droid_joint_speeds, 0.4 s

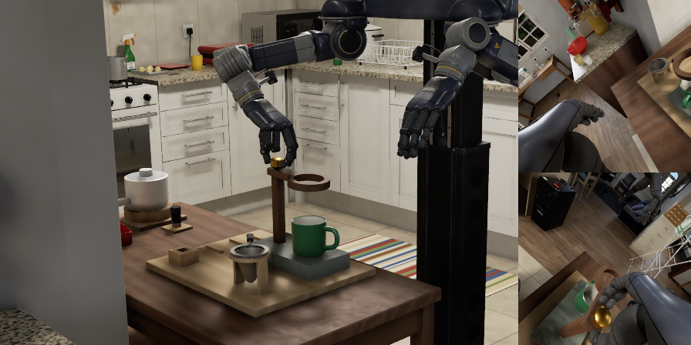R joints 23 82 -82 73 109 -72 -53, 500 1 1096, 0 0 -100, -14 99 0, 39, tips 15 20 125, 23 74 125, 6 74 126, -10 40 66, -22 39 59. L joints 88 72 -65 120 70 -86 23, 409 342 1161, 0 0 -100, -100 0 0, 96, tips 15 12 123, 21 -106 124, 4 -106 125, -13 -107 122, -28 -104 102. Torso joints 697. Base. Camera 1707 1436 1525, -61 -76 -24, -77 63 -3

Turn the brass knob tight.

[-0.73, 0.11, 0.07, -1.12, 0.22, -1.19, -1.88, 0.69, 0.000, 0.014, 0.000, 0.000, -0.010, 0.000, 0.000, -0.013, 0.000, 0.000, 0.000, 0.000, 0.000, 0.000, 0.000, 0.00, 0.00, 0.00, 0.01, 0.00, 0.00, 0.00, 0.00, 0.000, 0.000, 0.000, 0.000, 0.000, 0.000, 0.000, 0.000, 0.000, 0.000, 0.000, 0.000, 0.000, 0.000, 0.000, 0.000, 0.000, 0.000, 0.000]
